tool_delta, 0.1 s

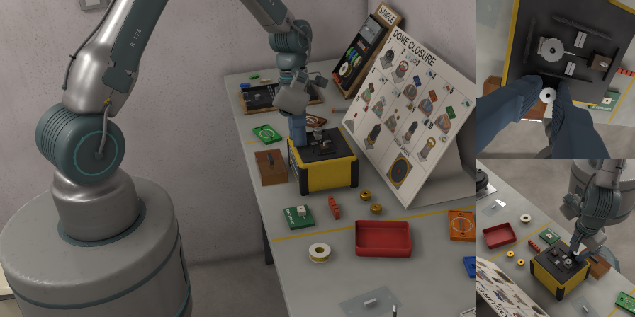R 74 702 1167, 2 98 -21, 13 -21 -97, 18. Camera 806, -6 53 84, 99 10 0

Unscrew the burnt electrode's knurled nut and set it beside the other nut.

R500500500500501500515
